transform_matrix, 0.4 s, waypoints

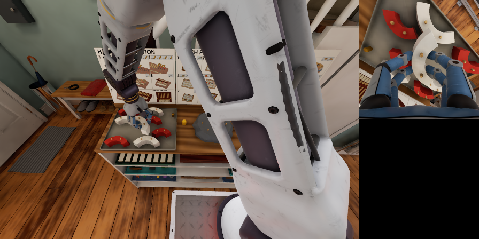R 674 378 91, 5 -6 -100, -67 73 -8, 24, tips 19 -18 146, 18 22 146, -18 21 146, -18 -19 146. Base. Camera 292 191 552, 66 1 -76, 2 -100 0
matrix: -0.736 -0.675 0.047 0.674 -0.677 0.734 -0.059 0.378 0.005 -0.075 -0.997 0.091; gripper: 0.024; thumb: 0.019 -0.018 0.146; index: 0.018 0.022 0.146; middle: -0.018 0.021 0.146; ring: -0.018 -0.019 0.146
base: 0.000 0.000 0.000

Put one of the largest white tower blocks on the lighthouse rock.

matrix: -1.000 0.030 -0.007 0.670 0.030 0.996 -0.079 0.260 0.004 -0.079 -0.997 0.091; gripper: 0.009; thumb: 0.018 0.012 0.130; index: 0.018 -0.021 0.122; middle: -0.018 -0.020 0.122; ring: -0.018 0.020 0.123
